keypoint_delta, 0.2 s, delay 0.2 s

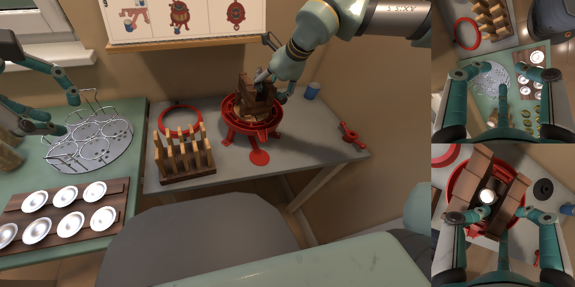R 174 320 486, -12 91 39, 98 4 21, 46, tips 0 -33 147, 25 16 146, -25 16 146. L -266 195 219, 20 95 26, 43 15 -89, 48, tips 0 32 146, 28 -16 147, -28 -16 147. Base. Head -11 51. Camera 523, 0 78 63, 100 0 0

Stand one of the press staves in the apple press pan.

R506479495495499500504500502t500500500i502500501m498500501 L500500500498499505502501497t500500500i500500500m500500499 B500500500
